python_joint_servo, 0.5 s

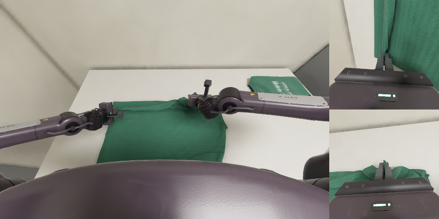R joints 85 58 -110 126 -32 -60 -51, 520 -168 106, 79 0 -62, 0 -100 0, 4. L joints 88 80 -129 124 -5 -42 -170, 477 294 32, 71 0 -71, -71 0 -71, 3. Torso joints 704. Base. Head 0 58. Camera 124 1 600, 53 0 -85, 0 -100 0
right.servo_j([1.482, 1.012, -1.913, 2.204, -0.565, -1.042, -0.882])
right.gripper.move(0.004)
left.servo_j([1.530, 1.396, -2.253, 2.172, -0.093, -0.729, -2.973])
left.gripper.move(0.003)
torso.move(0.704)
base.move(0.000, 0.000, 0.000)
head.move(0.000, 1.013)

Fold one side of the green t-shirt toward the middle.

right.servo_j([1.568, 0.963, -2.385, 2.256, 0.142, -1.152, -1.271])
right.gripper.move(0.000)
left.gripper.move(0.002)
